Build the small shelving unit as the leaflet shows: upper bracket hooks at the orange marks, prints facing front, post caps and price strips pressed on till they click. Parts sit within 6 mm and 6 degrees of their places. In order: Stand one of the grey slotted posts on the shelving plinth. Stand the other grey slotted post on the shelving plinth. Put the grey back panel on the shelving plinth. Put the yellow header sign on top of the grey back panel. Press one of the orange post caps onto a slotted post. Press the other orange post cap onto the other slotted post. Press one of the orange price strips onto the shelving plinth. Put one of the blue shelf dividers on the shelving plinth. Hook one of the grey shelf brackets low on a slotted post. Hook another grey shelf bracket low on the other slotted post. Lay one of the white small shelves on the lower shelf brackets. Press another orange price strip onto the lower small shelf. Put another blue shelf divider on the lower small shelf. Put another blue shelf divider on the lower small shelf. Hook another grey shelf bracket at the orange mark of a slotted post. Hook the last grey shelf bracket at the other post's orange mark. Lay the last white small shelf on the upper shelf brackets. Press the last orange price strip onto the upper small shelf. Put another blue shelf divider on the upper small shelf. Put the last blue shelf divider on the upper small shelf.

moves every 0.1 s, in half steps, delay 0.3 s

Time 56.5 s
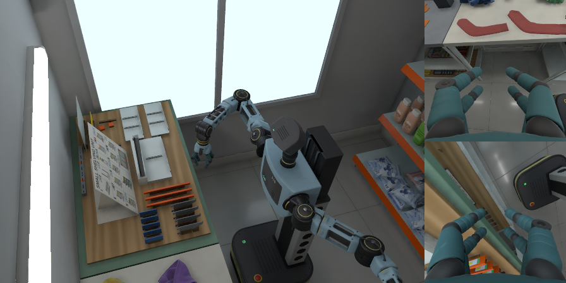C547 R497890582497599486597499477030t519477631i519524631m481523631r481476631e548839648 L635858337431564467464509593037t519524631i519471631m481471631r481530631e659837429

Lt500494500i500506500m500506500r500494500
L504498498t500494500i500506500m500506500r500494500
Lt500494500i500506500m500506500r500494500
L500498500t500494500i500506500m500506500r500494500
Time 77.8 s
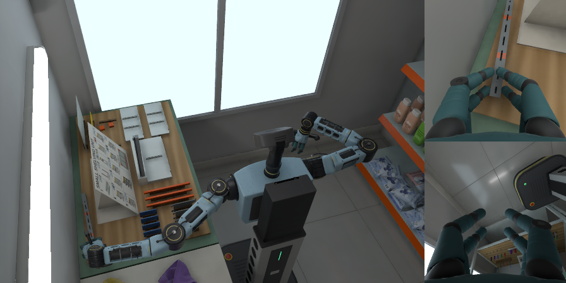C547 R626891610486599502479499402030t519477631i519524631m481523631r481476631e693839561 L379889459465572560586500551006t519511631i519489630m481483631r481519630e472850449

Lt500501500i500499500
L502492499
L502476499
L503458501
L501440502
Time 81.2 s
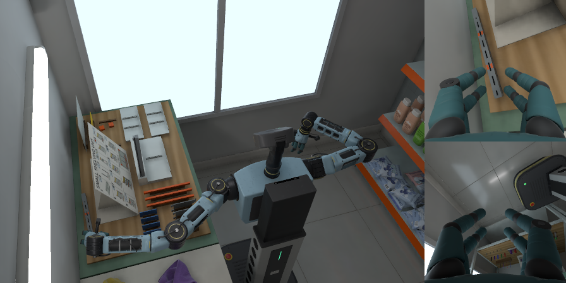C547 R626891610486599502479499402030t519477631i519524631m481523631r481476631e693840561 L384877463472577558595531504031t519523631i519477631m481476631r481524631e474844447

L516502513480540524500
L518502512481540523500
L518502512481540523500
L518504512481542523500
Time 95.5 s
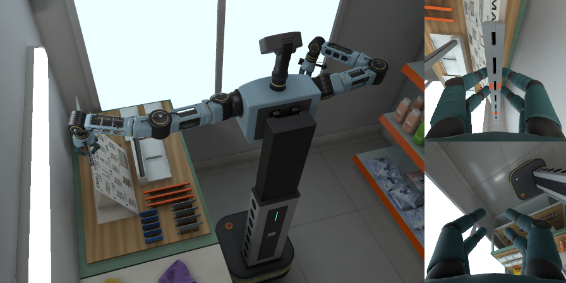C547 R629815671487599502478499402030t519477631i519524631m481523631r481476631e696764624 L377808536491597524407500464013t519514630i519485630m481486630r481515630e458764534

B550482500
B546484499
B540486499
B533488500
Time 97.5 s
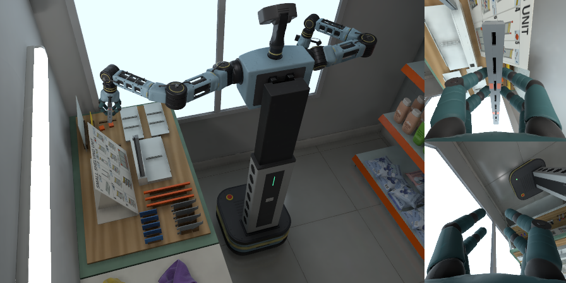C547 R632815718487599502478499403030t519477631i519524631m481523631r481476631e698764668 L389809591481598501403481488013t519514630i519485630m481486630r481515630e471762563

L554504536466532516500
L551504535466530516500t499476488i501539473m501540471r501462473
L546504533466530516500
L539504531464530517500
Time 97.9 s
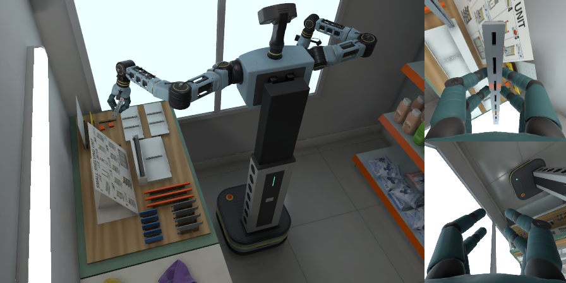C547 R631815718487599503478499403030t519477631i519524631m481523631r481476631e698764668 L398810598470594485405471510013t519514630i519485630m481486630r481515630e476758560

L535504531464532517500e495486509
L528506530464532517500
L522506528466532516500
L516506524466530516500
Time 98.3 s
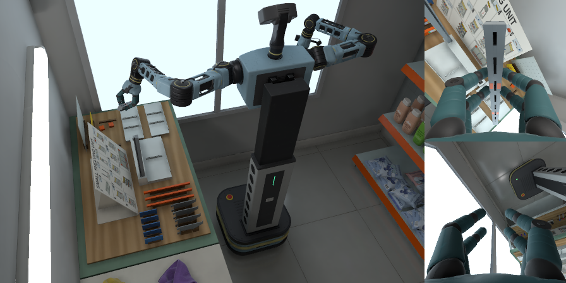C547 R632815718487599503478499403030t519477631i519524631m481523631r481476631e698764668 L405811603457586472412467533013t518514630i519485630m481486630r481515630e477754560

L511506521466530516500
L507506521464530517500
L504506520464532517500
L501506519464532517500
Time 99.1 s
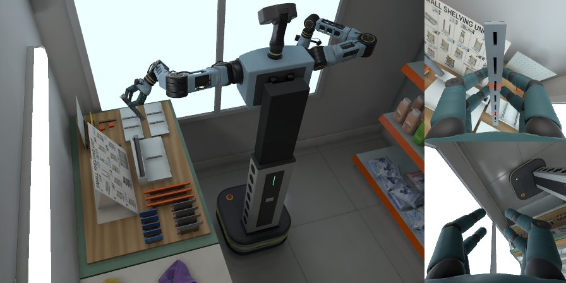C547 R632815718487599503478499403030t519477631i519524631m481523631r481476631e698764668 L408813611430560461437475574013t518514630i519485630m481486630r481515630e471750566

L501506517466532516500
L500508515466530518500
L499512513468528518500
L499526509477520512500
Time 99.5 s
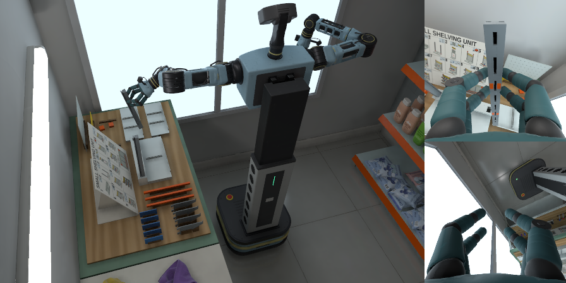C547 R632815718486599503478499403030t519477631i519524631m481523631r481476631e698764668 L407814614419545463453487587013t518514630i519485630m481486630r481515630e468749571

L500538506485514506500
L503534501
hold
hold
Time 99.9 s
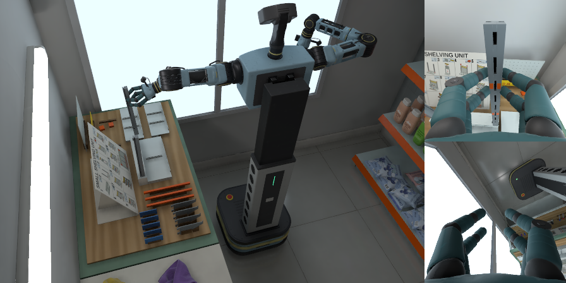C547 R632815718486599503478499403030t519477631i519524631m481523631r481476631e698764668 L407816617410531470468499595013t518514630i519485630m481486630r481515630e465750575

hold
hold
hold
hold
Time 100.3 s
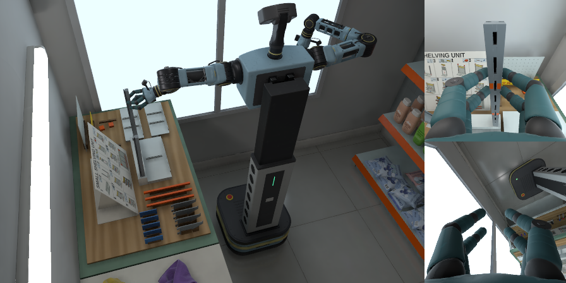C547 R631815719487599502478499403030t519477631i519524631m481523631r481476631e698764668 L407820617409529472471502596013t518514630i519485630m481486630r481515630e463752577

L500498500499500503500
L499498503
hold
L500498500499500503500
hold
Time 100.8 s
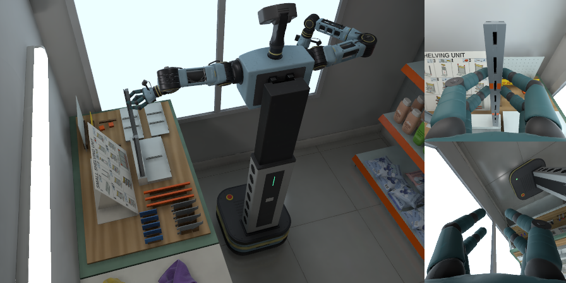C547 R632815718486599503478499403030t519477631i519524631m481523631r481476631e698764668 L407820617409529472471502596013t518514630i519485630m481486630r481515630e463752577

hold
hold
hold
hold
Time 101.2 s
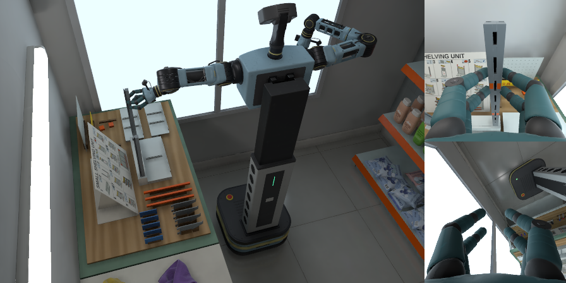C547 R631815718486599502478499403030t519477631i519524631m481523631r481476631e698764668 L406820618408528472471503596013t518514630i519485630m481486630r481515630e462752578

L503498497
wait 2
L503502497
L502508495
L502512495501500502500
L502514495
L502516495
L503516497
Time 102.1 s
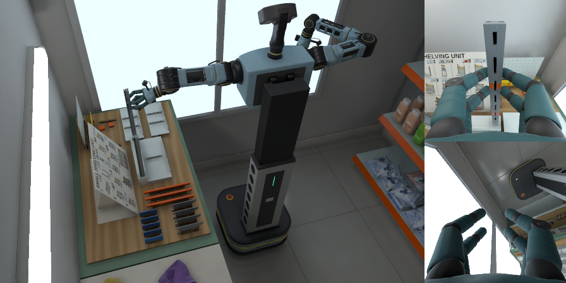C547 R632815718486599503478499403030t519477631i519524631m481523631r481476631e698764668 L406821617408527472471503596013t518514630i519485630m481486630r481515630e462753578

L503516497
L503516497
L501512497
hold
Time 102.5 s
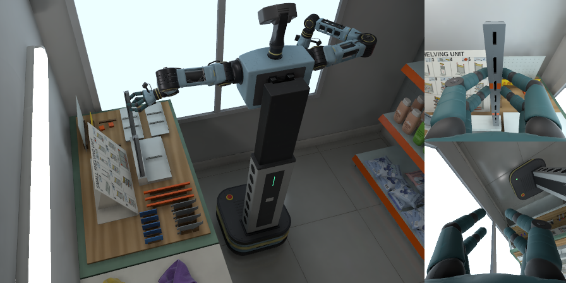C547 R631815718486599503478499403030t519477631i519524631m481523631r481476631e698764668 L406824617408527472471502596013t518514630i519485630m481486630r481515630e461754579

hold
L504498498
hold
hold
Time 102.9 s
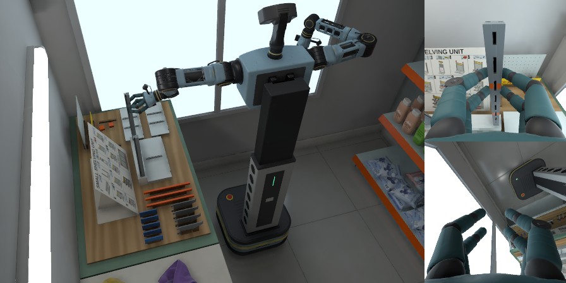C547 R631815719486599502478499403030t519477631i519524631m481523631r481476631e698764668 L406826617408527472471502596013t518514630i519485630m481486630r481515630e460755581

L503512497
L501526497
L501536497
L502538499
L504538498
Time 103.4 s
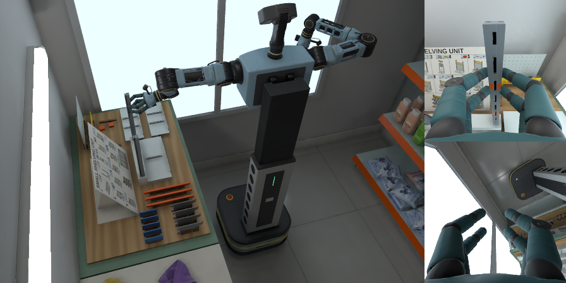C547 R632815718486599502478499403030t519477631i519524631m481523631r481476631e698764668 L406827617408527472471502596013t518514630i519485630m481486630r481515630e460755581

L503536497
L504526498t501475487i499539473m499540470r499462472
hold
hold
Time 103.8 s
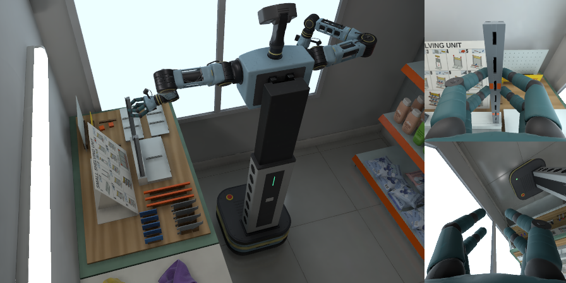C547 R631815719486599502478499403030t519477631i519524631m481523631r481476631e698764668 L406834617408527472471502596013t518514630i519485630m481486630r481515630e458759584

hold
hold
hold
L499504498502500499500t500487495i499522489m499523488r500478489
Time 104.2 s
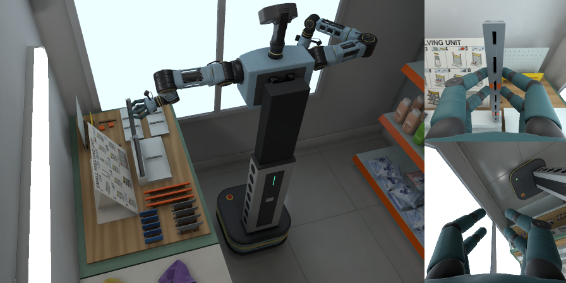C547 R632815718486599503478499403030t519477631i519524631m481523631r481476631e698764668 L407836617408526472471502596013t519514630i519485630m481486630r481515630e457761585

Lt499500500i500499500m500501500r500501500
Lt500502500i500498500m500498500r500502500
Lt500504500i500496500m500496500r500504500
Lt500506500i500495500m500494500r500506500
Lt500507500i500494500m500493500r500507501
Lt500505500m500495500r500504501
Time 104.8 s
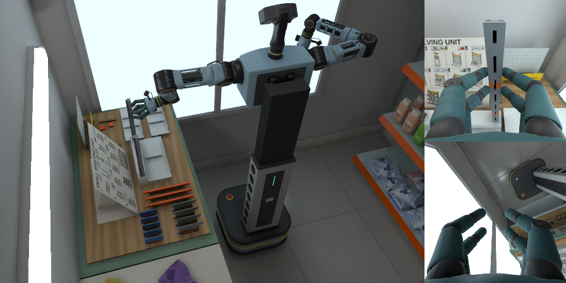C547 R632815718486599502478499403030t519477631i519524631m481523631r481476631e698764668 L407836617408526472471501596018t519517630i519483630m481483631r481517630e457761585

L503498497t500502501
L511496500
L525492503
L541488509
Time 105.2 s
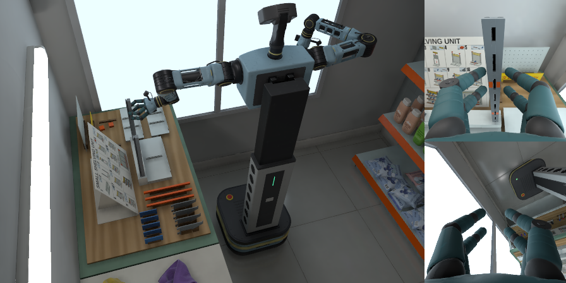C547 R632815719486599502478499403030t519477631i519524631m481523631r481476631e698764668 L406836617408527472471501596030t519523630i519477630m481477631r481523631e457761585

L556482514i500500501
L559482517
L554484514
L539488510
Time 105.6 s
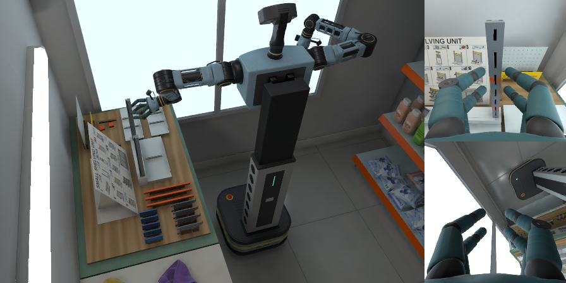C547 R632815718487599503478499403030t519477631i519524631m481523631r481476631e698764668 L410835618408527472471501596031t519523631i519476631m481477631r481523631e457761585

hold
hold
hold
hold
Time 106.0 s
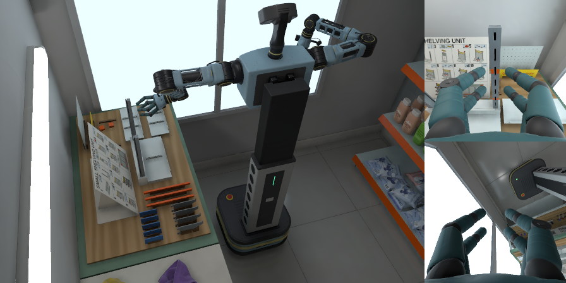C547 R632815719486599502478499403030t519477631i519524631m481523631r481476631e698764668 L418833621408527472471501596031t519523631i519476631m481476631r481523631e457762586

B505499500
B515498500
B527496500
B536495500
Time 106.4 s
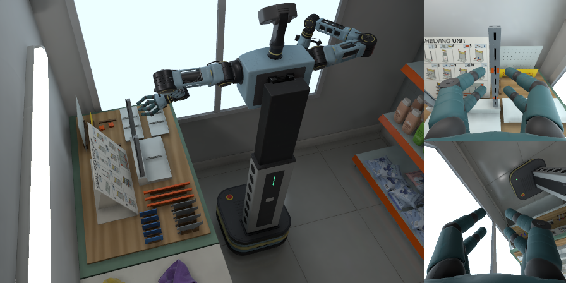C547 R632815719486599503478499403030t519477631i519524631m481523631r481476631e698764668 L419833621408527472471501596031t519523631i519476631m481476631r481523631e457762586

B537496500
B529497499
B515498499
B506504500
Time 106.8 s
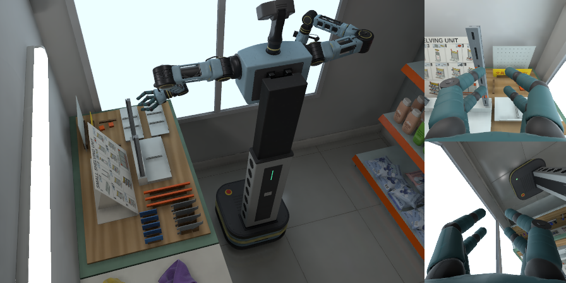C547 R630815731486599503478500403030t519477631i519524631m481523631r481476631e696764679 L417833633408527472471501596031t519523631i519476631m481476631r481523631e455762597

B507516500
B513529500
B518540500
B523548500
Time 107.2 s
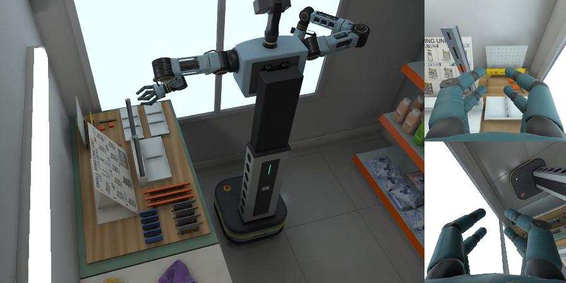C547 R628815736486599503477500403030t519477631i519524631m481523631r481476631e692762686 L415831639408526472471501596031t519523631i519476631m481477631r481523631e451761605

B525551500
B524549500
B520543499
B515533499
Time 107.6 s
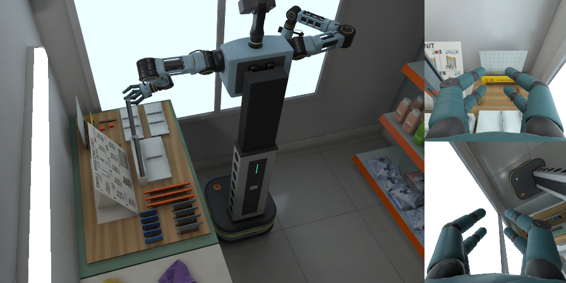C547 R607815740486599502477499403030t519477631i519524631m481523631r481476631e676765690 L394833643408527472471501596031t519523631i519476631m481476631r481523631e435762607

B509520500
hold
hold
hold
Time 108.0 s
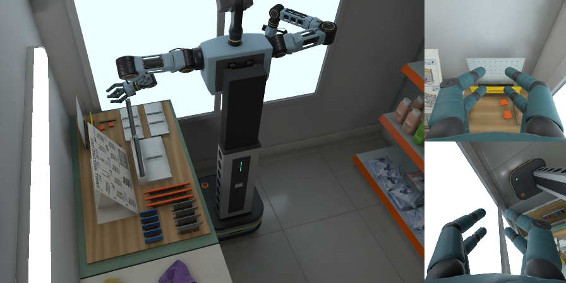C547 R587815743487599503477500403030t519477631i519524631m481523631r481476631e656763692 L374833646408527472471501596031t519523631i519476631m481476631r481523631e414762611

hold
L495504498
hold
hold
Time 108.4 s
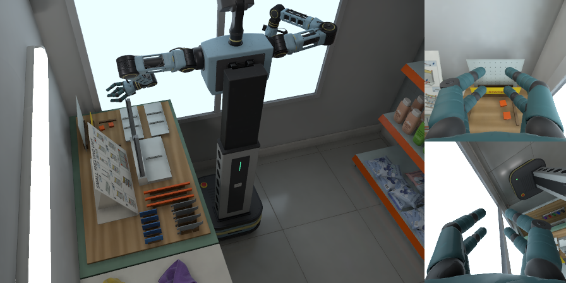C547 R589815743486599503477499403030t519477631i519524631m481523631r481476631e654763692 L376832646408526472471501596031t519523631i519476631m481476631r481523631e413762611

hold
hold
hold
hold
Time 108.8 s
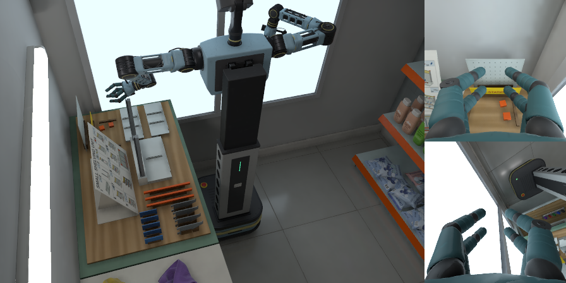C547 R587815743487599503477499403030t519477631i519524631m481523631r481476631e654764693 L374833646408527472471501596031t519523631i519476631m481476631r481523631e413762611

hold
hold
R501502497 L501502497
R501508497e500508500 L501508497e500508500
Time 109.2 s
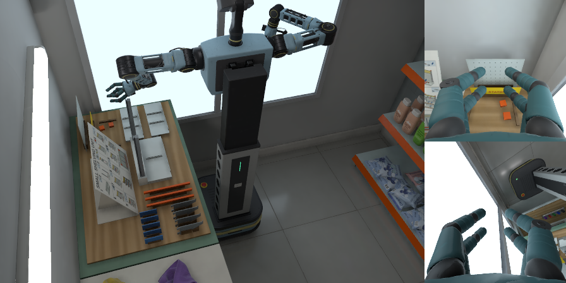C547 R588815743486599503477499403030t519477631i519524631m481523631r481476631e654764693 L375833646408527472471501596031t519523631i519476631m481476631r481523631e413762611

R503512497e500514500 L501512497e500512500
Re500512500
hold
hold
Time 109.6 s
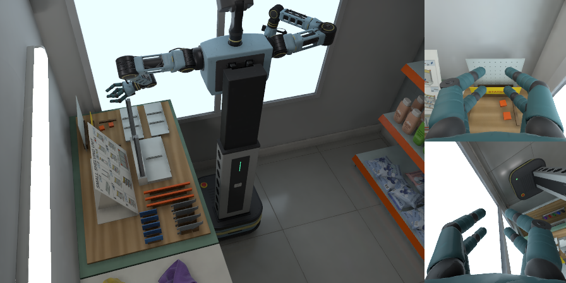C547 R588816743486599502477499403030t519477631i519524631m481523631r481476631e654764693 L375834646408527472471501596031t519523631i519476631m481476631r481523631e412762611

hold
hold
L501498497506494498500
L499500498513488495500
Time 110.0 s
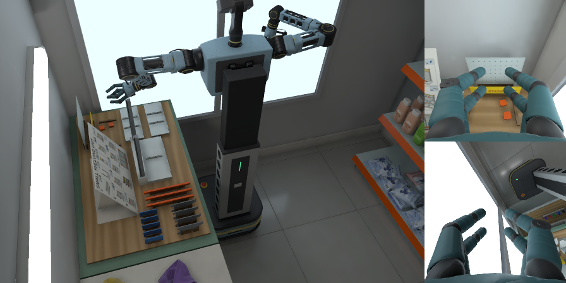C547 R588817743486599503477499403030t519477631i519524631m481523631r481476631e654766693 L375835646408527472471501596031t519523631i519476631m481476631r481523631e412763611

L495500498522480491500
L493502499530474488500
L492502497533470486500
L492500497535466485500
L492500497535466485500
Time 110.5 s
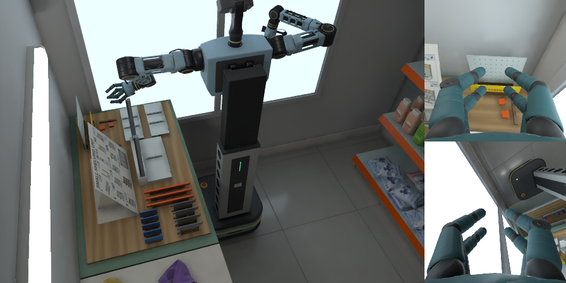C547 R588817743486599503477499403030t519477631i519524631m481523631r481476631e654766693 L374835646410531469466497594031t519523631i519476631m481476631r481523631e413763611

L492500497535466485500
L491500495535466485500
L490500496537466485500
L485502495538468486500
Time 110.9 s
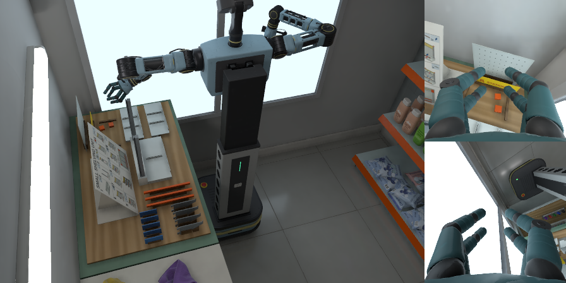C547 R588817743486599503477499403030t519477631i519524631m481523631r481476631e654766693 L373835645420544460449483584031t519523631i519476631m481476631r481523631e414762609

L480502493536468487500t500495500i500506500m500504501r500496501
L475500491535468485500e511498480
L469500489537466485500m500504500r500495500e512498478
L463500485537466485500t500496499i500505499m500505499r500495499e512500478
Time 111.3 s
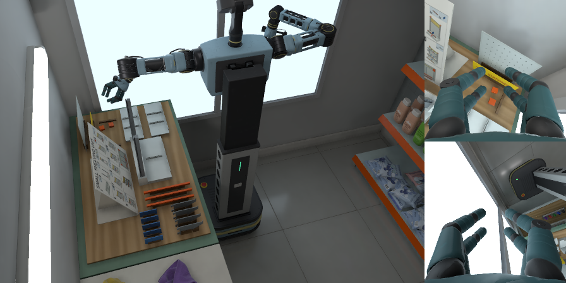C547 R588817743486599503477499403030t519477631i519524631m481523631r481476631e654766693 L372836645432559456432472568031t519523631i519476631m481476631r481523631e415760606

L456500484537466485500t500499500i500501500m500502500r500498500
L451502481536468487500
L444502480536468487500i500499500
L438502481536468487500
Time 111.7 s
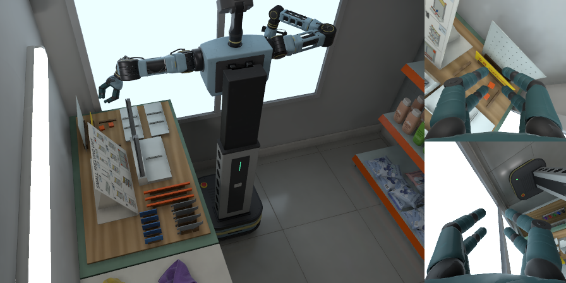C547 R588817743486599503477499403030t519477631i519524631m481523631r481476631e654766693 L367837644446573458419466547020t519518631i519482631m481481631r481519631e417759603

L432500478538468486500
L430500477538468486500
L429500475536466487500
L429500475536466487500
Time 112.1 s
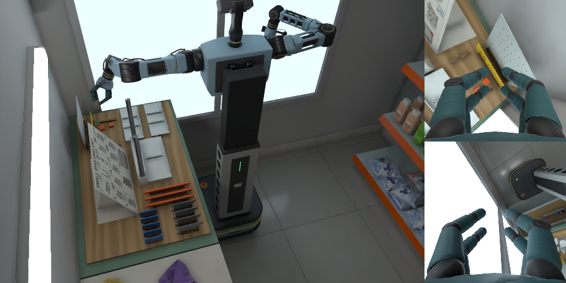C547 R588817743486599503477499403030t519477631i519524631m481523631r481476631e654766693 L358838641459584465409466524019t519518631i519482631m481482631r481518631e418760601

L429502475536466487500
R502500499 L431502475536468487500
L434502476532470489500
L446500479528474490500
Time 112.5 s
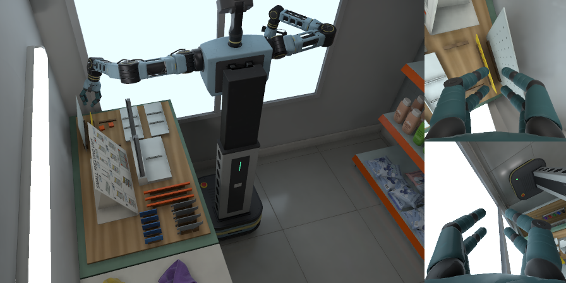C547 R588817743486599503477499403030t519477631i519524631m481523631r481476631e654766693 L347839638473593476404472499020t519518631i519482631m481482631r481518631e416762603

L459500485521480493500
L476498490
hold
L498498496503498501500
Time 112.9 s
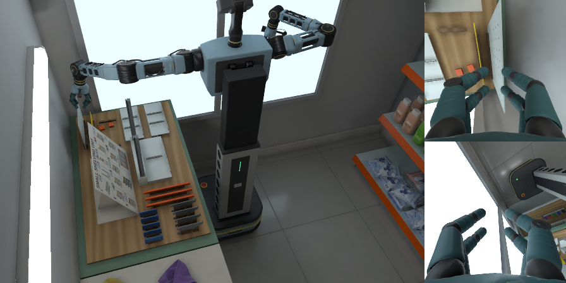C547 R588817743486599503477499403030t519477631i519524631m481523631r481476631e654766693 L336839634483598491404481478020t519518631i519482631m481482631r481518631e413767609

L501498497
hold
hold
L499512498
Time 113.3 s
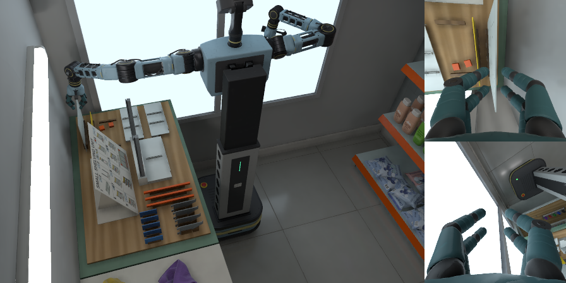C547 R587817743487599503477499403030t519477631i519524631m481523631r481476631e654766693 L333839633485599495405484472020t519518631i519482631m481482631r481518631e412768612

L499528498
L497542499
L495546498
L496544500499500503500
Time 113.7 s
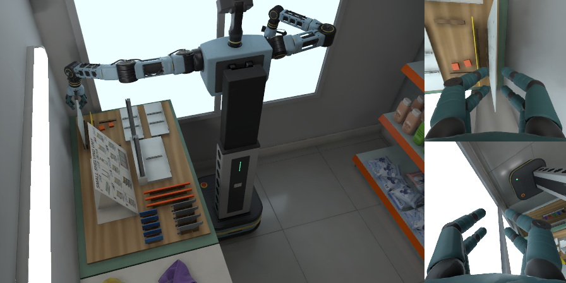C547 R588817743487599503477499403030t519477631i519524631m481523631r481476631e654766693 L332840633485599496405484472020t519518631i519482631m481482631r481518631e412768612

L497538499
L499524498
hold
hold
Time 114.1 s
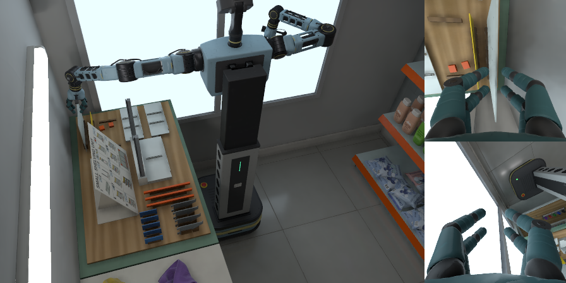C547 R588817743486599503477499403030t519477631i519524631m481523631r481476631e654766693 L331847633485599496405484472020t519518631i519482631m481482631r481518631e411771616

Lt500495500i500505500m500506500r500494500
hold
Lt500494500i500505500m500506500r500494500
Lt500494500i500505500m500506500r500494500
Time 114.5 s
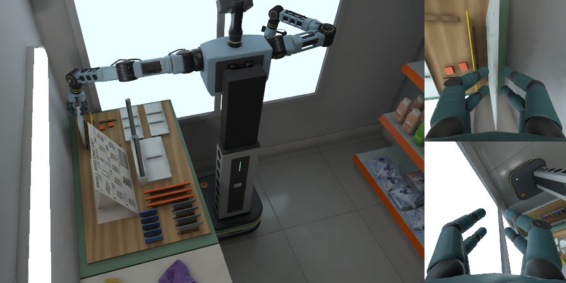C547 R588817743486599503477499403030t519477631i519524631m481523631r481476631e654766693 L331850633484599495405483472020t519518631i519482631m481482631r481518631e410772618

Lt500494500i500505500m500506500r500494500
Lt500494500i500505500m500506500r500494500
Lt500495500i500505500m500506500r500494500
Lt500499500i500505500m500501500r500499500
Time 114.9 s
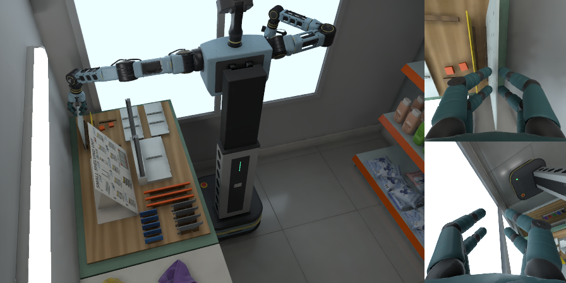C547 R588817743487599503477499403030t519477631i519524631m481523631r481476631e654766693 L331850633484599495405483472008t519511631i519487631m481488631r481512632e410772618

Lt500493497i500509496m500511495r500489495
L501486497t500482490i500525485m500527483r500474483
L501470497t500473481i500537471m500539469r500462469
L503454497t500472480i500538468m500540466r500460466
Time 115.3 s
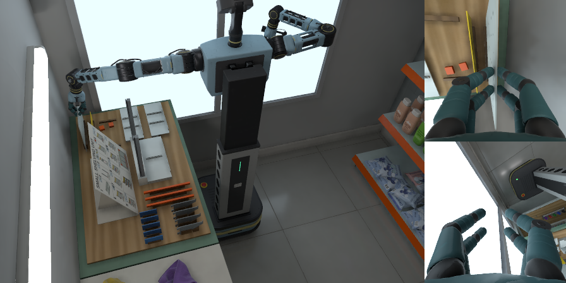C547 R588817743486599503477499403030t519477631i519524631m481523631r481476631e654766693 L331850633484599495405483472000t519508632i519491632m481491632r481508632e410772618

L504448498m500539467r500461467
L504448498i500537469m500539468
L504454498i500537470
L501468497
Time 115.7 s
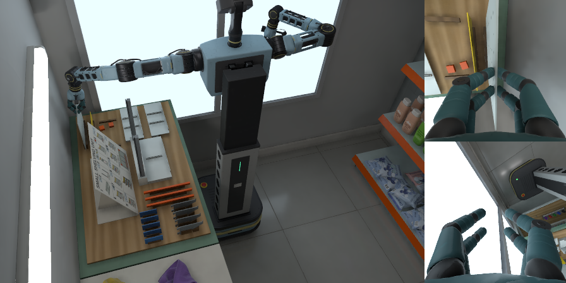C547 R587817743487599503477499403030t519477631i519524631m481523631r481476631e654766693 L331846633484599495405483472000t519506630i519493630m481494631r481506631e411771616

hold
hold
hold
hold
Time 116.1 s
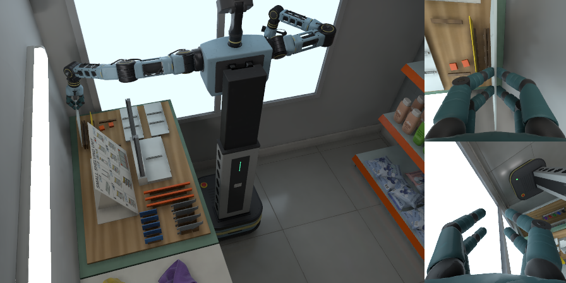C547 R588817743487599503477499403030t519477631i519524631m481523631r481476631e654766693 L331839633484599495405483472000t519505630i519493631m481494631r481506631e411769614

L518480508500502500500
L534462518500506500500
L552438530501512497500e520478450
L566420538501516497500e521478448
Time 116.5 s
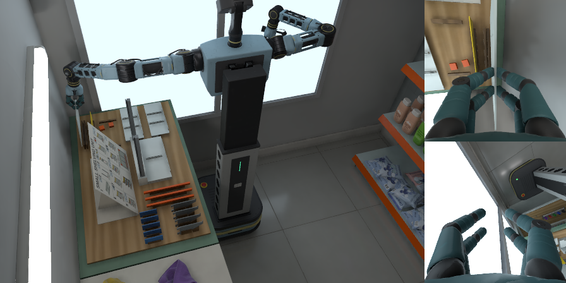C547 R587817743487599503477499403030t519477631i519524631m481523631r481476631e654766693 L331839633484599495405483472000t519505630i519493631m481494631r481506631e411769614

L575406545501518497500e524480449
L579402549500518496500e523482458
L582400550500518496500t500474482i500538469e520486466
L583398552500518496500
